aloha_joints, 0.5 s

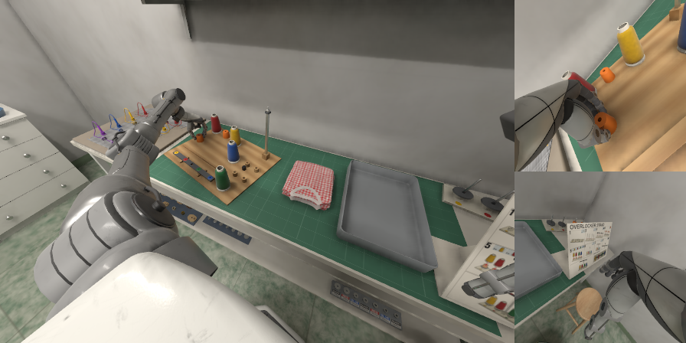R joints 133 60 -93 134 -69 102 -31, 349 -161 322, 0 0 -100, 54 -84 0, 104, tips 9 -10 133, 25 112 135, 7 113 135, -11 113 131. L joints 24 70 3 50 84 -71 -45, 549 800 37, 0 0 -100, -98 19 1, 29, tips 15 -26 134, 26 -71 136, 6 -71 135, -11 -44 68. Torso joints 650. Base. Camera 118 54 552, 56 45 -70, 62 -78 0
[0.427, 1.215, 0.047, 0.871, 1.470, -1.237, -0.781, 0.28, 0.015, -0.026, 0.134, 0.026, -0.071, 0.136, 0.006, -0.071, 0.135, -0.011, -0.044, 0.068, 2.322, 1.039, -1.621, 2.338, -1.198, 1.776, -0.546, 1.00, 0.009, -0.010, 0.133, 0.025, 0.112, 0.135, 0.007, 0.113, 0.135, -0.011, 0.113, 0.131, 0.650, 0.000, 0.000, 0.000]

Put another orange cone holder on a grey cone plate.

[0.421, 1.237, 0.056, 0.915, 1.471, -1.258, -0.739, 0.13, 0.015, -0.037, 0.132, 0.025, -0.065, 0.134, 0.006, -0.067, 0.134, -0.011, -0.045, 0.063, 2.322, 1.040, -1.621, 2.339, -1.198, 1.776, -0.546, 1.00, 0.009, -0.010, 0.133, 0.025, 0.112, 0.135, 0.007, 0.113, 0.135, -0.011, 0.113, 0.131, 0.650, 0.000, 0.000, 0.000]
